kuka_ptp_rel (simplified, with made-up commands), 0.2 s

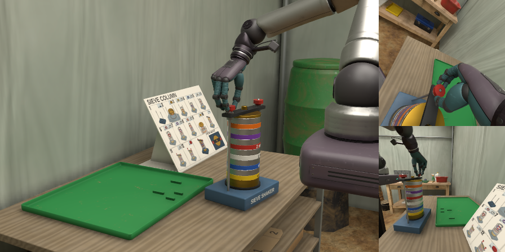R joints 83 47 70 100 -7 62 -88, 439 -139 306, 0 0 -100, 32 95 0, 24, tips 14 27 124, 24 66 126, 6 65 124, -10 41 58, -22 41 52. Torso joints 785. Base. Camera -113 1058 551, 48 -84 -23, -87 -50 0

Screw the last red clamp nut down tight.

PTP_REL {A1 4.49, A2 -9.50, A3 -0.54, A4 8.84, A5 7.37, A6 -16.58, A7 13.90}
GRIP(8.7)
SET_thumb({thumb_x 1.6, thumb_y 3.8, thumb_z -1.4})
SET_index({index_x 0.2, index_y -1.1, index_z -0.5})
SET_middle({middle_x -0.1, middle_y -1.7, middle_z -0.7})
SET_ring({ring_x -0.5, ring_y 0.5, ring_z -0.9})
